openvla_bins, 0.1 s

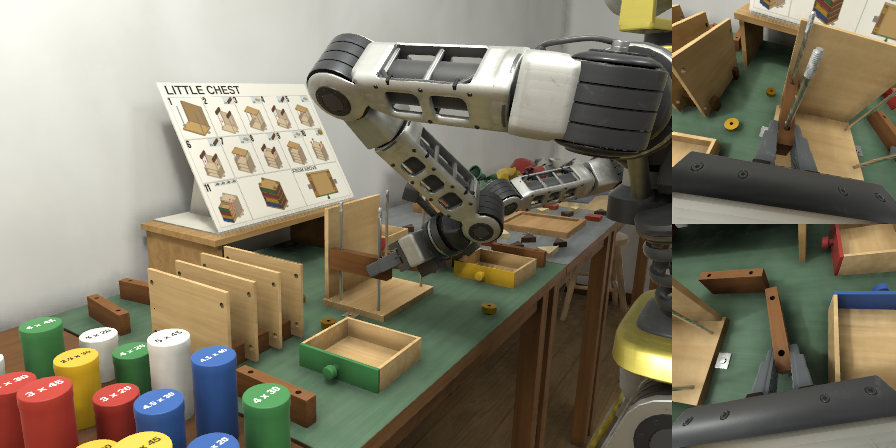R 198 83 1204, -64 65 41, 36 -22 91, 17. L 73 73 947, -68 40 62, 60 -18 78, 17. Base. Camera 383, 0 -97 -23

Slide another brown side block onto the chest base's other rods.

128 128 128 128 128 128 0 128 140 131 128 128 128 0 128 128 128
